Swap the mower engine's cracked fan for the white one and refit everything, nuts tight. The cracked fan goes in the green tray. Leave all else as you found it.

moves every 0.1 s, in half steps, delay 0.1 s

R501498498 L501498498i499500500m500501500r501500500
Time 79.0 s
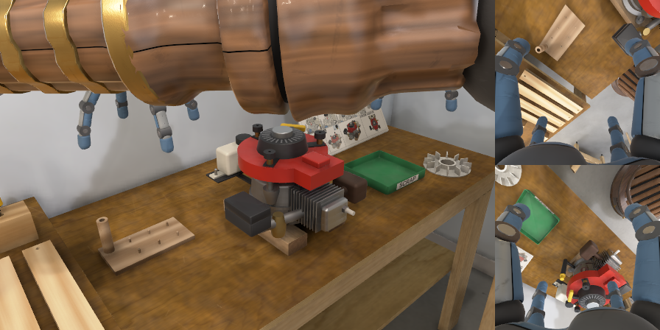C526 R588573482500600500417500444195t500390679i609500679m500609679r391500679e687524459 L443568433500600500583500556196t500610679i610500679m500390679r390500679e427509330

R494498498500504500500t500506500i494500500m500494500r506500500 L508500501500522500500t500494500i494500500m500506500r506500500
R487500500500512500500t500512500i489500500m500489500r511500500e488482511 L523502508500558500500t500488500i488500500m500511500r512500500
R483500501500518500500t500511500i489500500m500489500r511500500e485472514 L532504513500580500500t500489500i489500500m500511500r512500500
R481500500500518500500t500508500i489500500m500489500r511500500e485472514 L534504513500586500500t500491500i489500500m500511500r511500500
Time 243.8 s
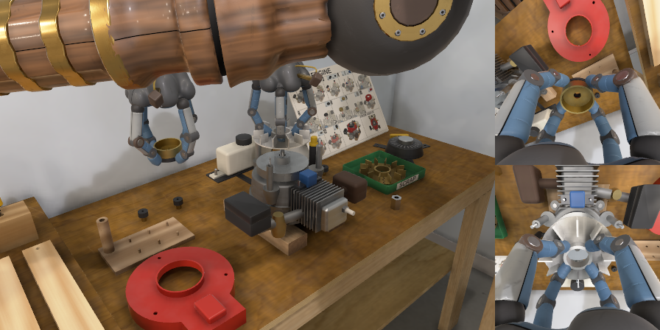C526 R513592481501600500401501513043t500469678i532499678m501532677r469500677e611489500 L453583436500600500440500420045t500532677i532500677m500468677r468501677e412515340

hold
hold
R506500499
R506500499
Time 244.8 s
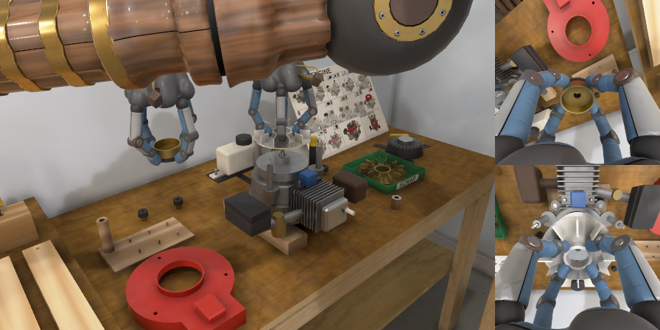C526 R514592481500600500401500512043t500469678i532499678m501532677r469500677e611489500 L452583436500600500440500420045t500532677i532500677m500468677r468501677e412515340

R502542498i465500479m501467481r532498481
R502546498
R502536498e492520500
R505524497
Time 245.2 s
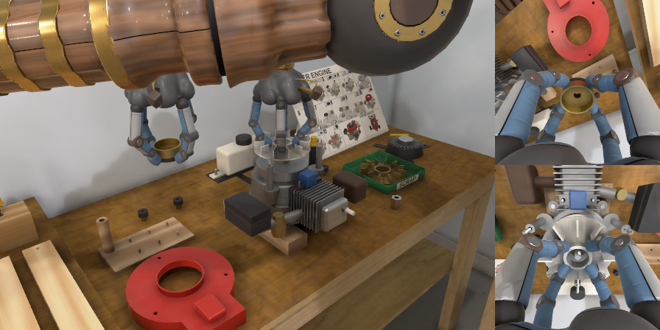C526 R514601481501600500401501512043t500469678i532499678m501532677r469500677e610495501 L452583436500600500440500420045t500532677i532500677m500468677r468501677e412515340

R504516499
R504514499
hold
R502500498
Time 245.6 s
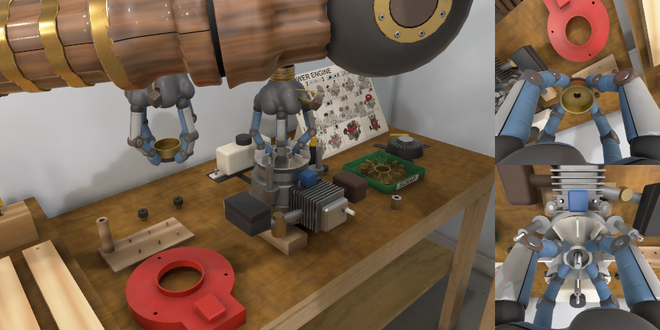C526 R514606481500600500401500512043t500469678i532499678m501532677r469500677e609498501 L452583436500600500440500420045t500532677i532500677m500468677r468501677e412515340

hold
R502498498
R502500498
R502510498
R504518499t500518491i473499485m501475487r525498487
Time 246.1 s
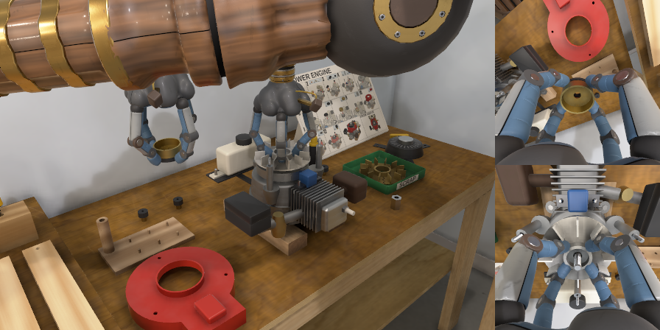C526 R514606481500600500401500512043t500469678i532499678m501532677r469500677e609498501 L452583436500600500440500420045t500532677i532500677m500468677r468501677e412515340

Rt500506497i490500496m500491496r509499496
R502498500t500499500i501500500m500501500r499500500
R502496500t500499500i501500500m500501500r499500500
Rt500499500i501500500m500501500r499500500
Rt500498500i501500500m500501500r499500500
R502494498t500496500i504500500m500504500r495500500
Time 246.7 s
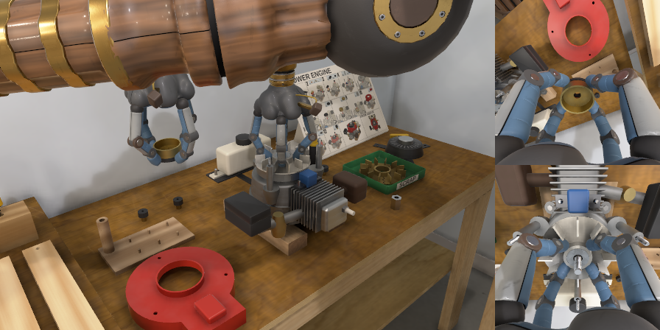C526 R514608481500600500401500512049t500466678i535499678m501534678r466500678e609500501 L452583436500600500440500420045t500532677i532500677m500468677r468501677e412515340

R502474498t500495500i505500500m500506500r494500500
R502448498m499504500e502470498
R504428499m499503501e507456497
R504416499t500499501r499500501e511456498
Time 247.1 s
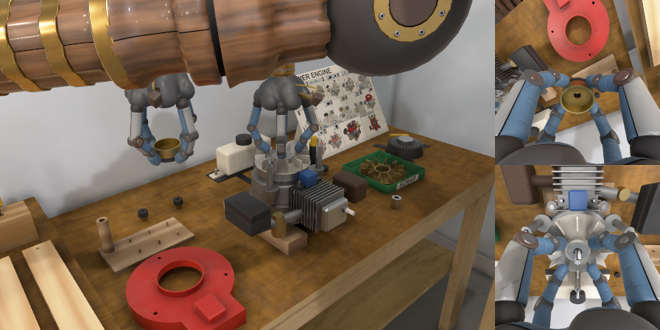C526 R514601481500600500401500512059t500461678i539499678m500539678r461500678e610496501 L452583436500600500440500420045t500532677i532500677m500468677r468501677e412515340

R515414499500498500500e519456498
R530422503500492500500t500502500i498501500m500498500r502500500e533456499 L506498501
R564448506500480500500t500505500i493501501m500492500r505500500e563468502 L522498511
R597474507498472500500t500505500i490500501m500490500r505500500e591480504 L540496525m500533481r532503483
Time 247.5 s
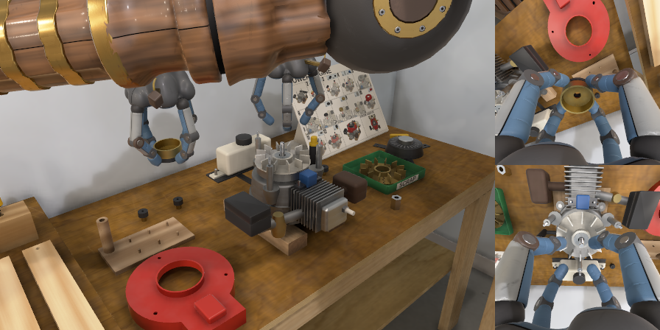C526 R518583481500600501400500508058t500461679i539500678m500539679r461500679e616485500 L453583437500600500440500420045t500532677i532500677m500468677r468501677e412515340

R614494511498468500500t500505500i495500500m500495500r505500500e606492503 L560496542
R618504512500466500500t500505500i495500500m500495500r505500500e603500498 L574494553
R615518509500464498500t500504500r505500500e604504494 L582496557
R611532508498464498500t500506497i489500496m500490496r509500496e596514490 L583498559
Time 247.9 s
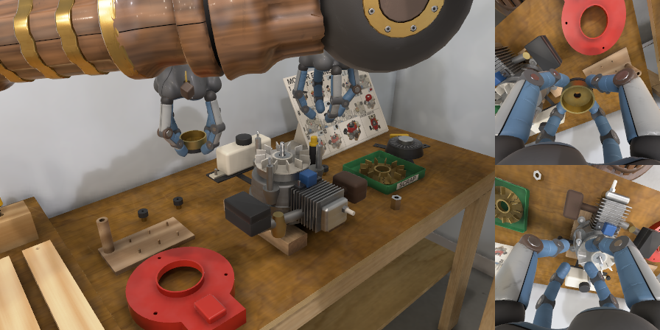C526 R543582483499600501402499482043t500468679i531500679m500531679r467500679e639481500 L467583447500600500440500420045t500532677i532500677m500468677r468501677e414515354

R605546507498464498500t500501500i499500500m500499500r502500500e588524489 L585496560
R599558507500464500500e583528485 L585496560
R593568506500466500500e577530484 L585498560
R591570506500466498500i502500500e565532484 L585496560
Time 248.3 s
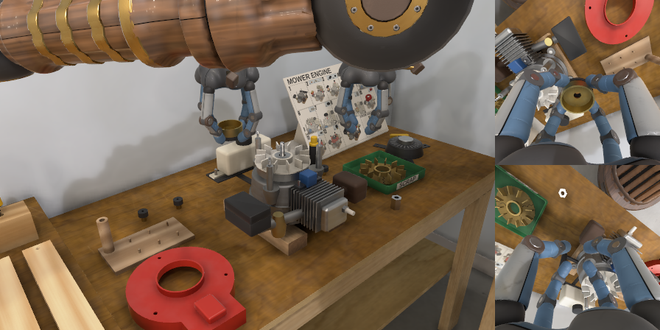C526 R566594485499600500411499455039t500470679i528500679m500529679r470500679e660485497 L486583460500600499440499420045t500532677i532500677m500468677r468501677e420515376

R589572505500466498500m500501500e565530482 L585496560
R585572504500468500500e562532479 L584498557
R573570504500472500500e549534482 L578502554
R557570502502478498500e529536490 L569510548502498500500
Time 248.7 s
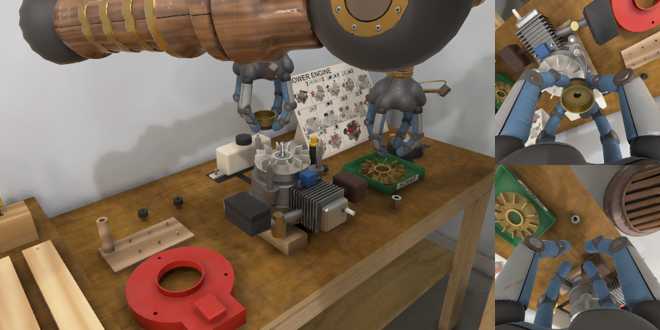C526 R585610486499600499425499434040t500470679i529500679m500530679r470500679e676491492 L505583474500600499440499420045t500532677i532500677m500468677r468501677e431515397

R535570499502486498500e511542498 L546530533
R515566497e499546504 L521548515
R502556498 L505548503
R499544496 L500538498
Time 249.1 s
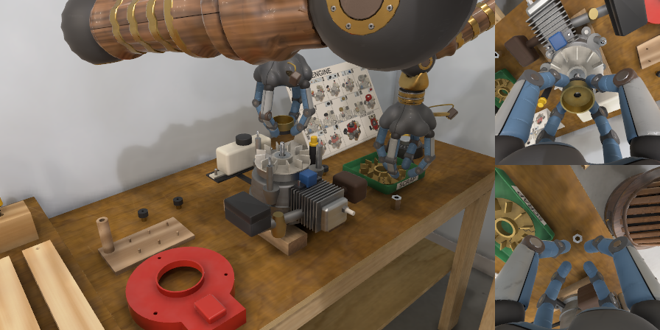C526 R592626487500600500431499428040t500470679i530500679m500530679r470500679e681500490 L514591480499600499441499419045t500532677i532500677m500468677r468501677e440518407

R500524498 L499520496
hold
Li467501481r532502482
R499498496500498500500 L498498498
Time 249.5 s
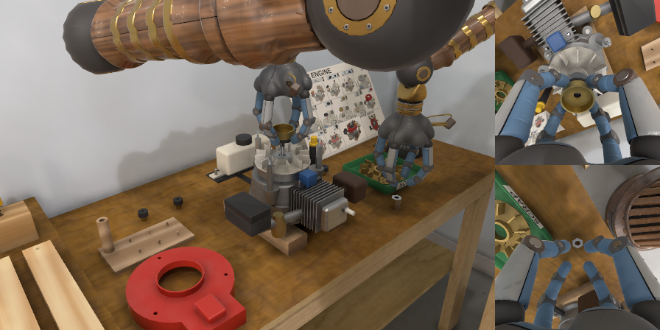C526 R592631487500600500431500428040t500470679i530500679m500530679r470500679e680505491 L514595480499600500441499420045t500532677i532500677m500468677r468501677e440522407

R498498498
hold
hold
hold
R499496496
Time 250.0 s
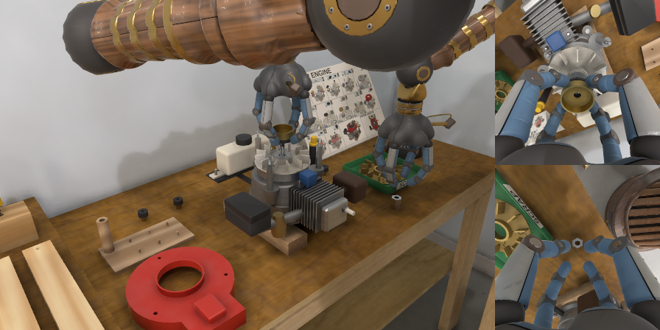C526 R592631487500600500431500427040t500470679i530500679m500530679r470500679e680505491 L514595480499600500441500420045t500532677i532500677m500468677r468501677e440522407

R495496495 L499496496
hold
hold
L498498498
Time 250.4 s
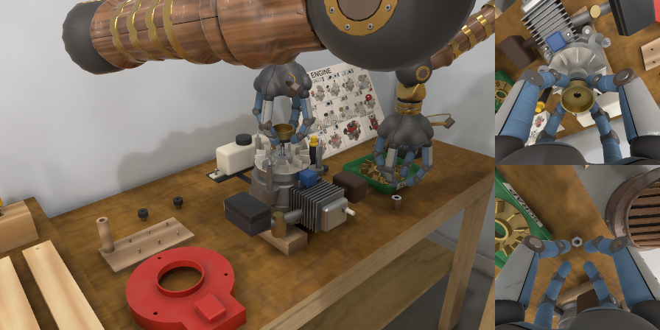C526 R591631486500600500431500427040t500470679i530500679m500530679r470500679e680505491 L514595480499600500441500420045t500532677i532500677m500468677r468501677e440522407

hold
L498502498
L498508498
L498514498500502500500
L501514496
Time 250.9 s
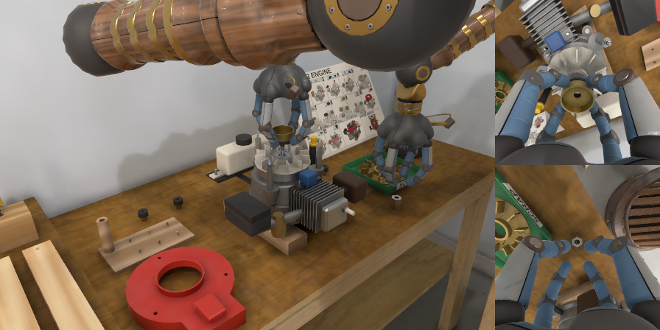C526 R591631486500600500431500427040t500470679i530500679m500530679r470500679e680505491 L513597480499600500440500420045t500532677i532500677m500468677r468501677e440523407

L501510496
hold
L498500498
hold
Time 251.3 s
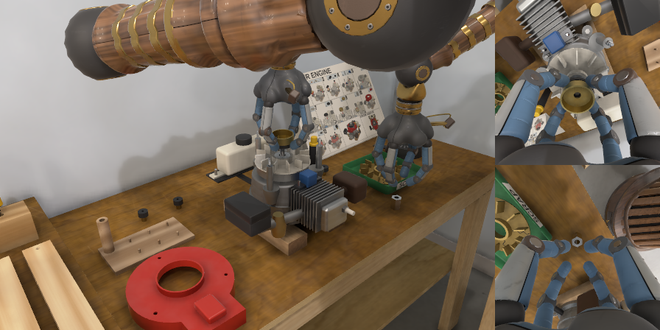C526 R591631486500600500431500427040t500470679i530500679m500530679r470500679e680505491 L514599480499600500440499420045t500532677i532500677m500468677r468501677e440524406

hold
L499496496
L499494496
hold
hold
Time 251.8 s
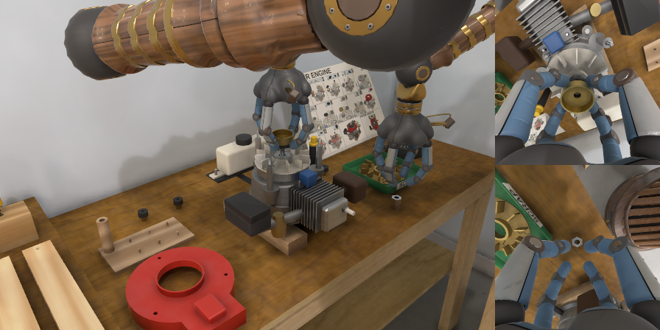C526 R591631487500600500431500427040t500470679i530500679m500530679r470500679e680505491 L514599480499600500440499420045t500532677i532500677m500468677r468501677e440524406

L498500498
hold
L498500498
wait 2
L497498495
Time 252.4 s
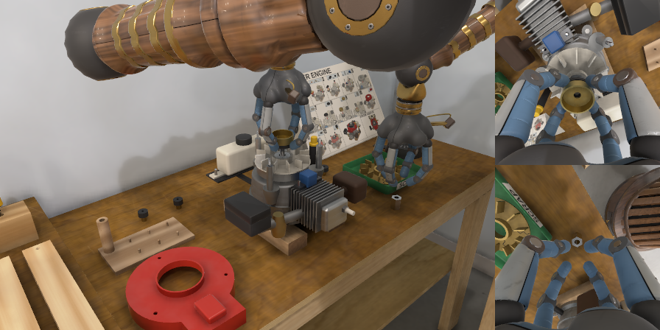C526 R591631487500600500431500427040t500470679i530500679m500530679r470500679e680505491 L513599480499600500440500420045t500532677i532500677m500468678r468501677e440524406

hold
L499498494
hold
L501498494
L503498497
L502498498i467502481m501533481r533501481
L500498500
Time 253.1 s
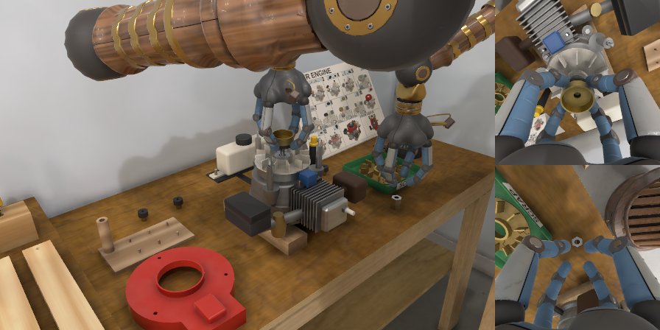C526 R591631486500600500431500427040t500470679i530500679m500530679r470500679e680505491 L514599480499600500440499420045t500532677i532500677m500468677r468501677e440524406

hold
L496498499
L497498497
hold
